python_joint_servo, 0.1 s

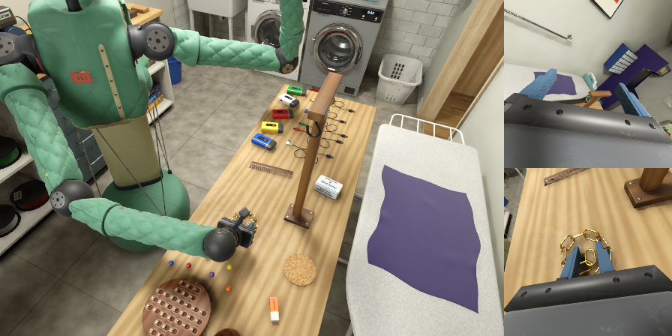R joints 60 -8 -59 55 -82 88 -80, 757 371 15, -56 57 -60, 72 70 0, 29. L joints 27 73 46 119 66 -90 -140, 478 706 691, 97 19 -16, 24 -90 36, 110. Torso joints 590. Camera 1273 157 860, -64 28 -72, 36 93 4
right.servo_j([1.047, -0.148, -1.038, 0.958, -1.437, 1.533, -1.391])
right.gripper.move(0.029)
left.servo_j([0.474, 1.279, 0.794, 2.086, 1.156, -1.568, -2.438])
left.gripper.move(0.110)
torso.move(0.590)

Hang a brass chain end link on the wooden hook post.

right.servo_j([1.050, -0.145, -1.040, 0.956, -1.442, 1.534, -1.394])
right.gripper.move(0.000)
left.servo_j([0.473, 1.280, 0.791, 2.085, 1.156, -1.566, -2.437])
